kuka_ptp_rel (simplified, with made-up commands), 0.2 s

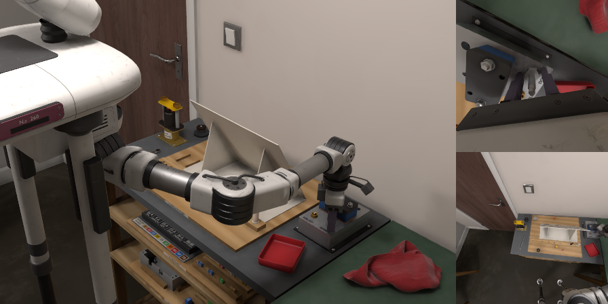R joints 78 86 -91 79 -93 88 57, 708 -376 66, 0 0 -100, -83 -56 0, 36. Torso joints 666. Base. Camera -409 -1055 1018, 63 60 -50, 69 -72 0

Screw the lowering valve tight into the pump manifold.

PTP_REL {A1 -0.03, A2 0.44, A3 -0.51, A4 -0.04, A5 0.57, A6 -0.41, A7 -23.88}
